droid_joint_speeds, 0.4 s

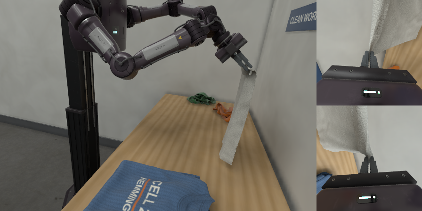R joints 45 8 -20 83 -20 -74 -49, 747 -127 1270, 77 -1 -64, 64 -1 77, 5. L joints 108 24 -113 77 -47 -21 50, 751 117 1274, 77 -1 -64, -64 1 -77, 4. Torso joints 939. Base. Camera 626 -933 1372, -24 90 -36, 96 29 7

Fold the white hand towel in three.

[-0.09, 0.02, 0.00, 0.11, -0.01, -0.04, 0.02, 0.97, -0.01, 0.05, 0.00, 0.11, -0.02, -0.05, 0.04, 1.00, 0.000, 0.000, 0.000, 0.000]
